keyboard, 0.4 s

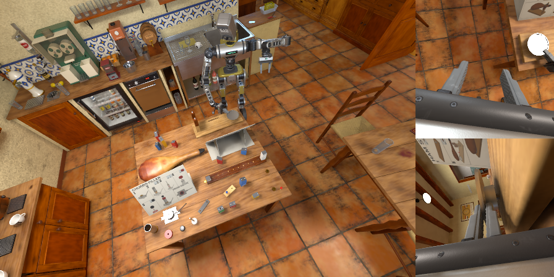R 16 1360 1171, 75 5 -65, -4 100 3, 7. L 366 1041 1332, -2 87 -50, -100 0 5, 57. Base. Camera 1421, -12 83 54, 99 14 0

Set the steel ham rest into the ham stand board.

R> r2 x7
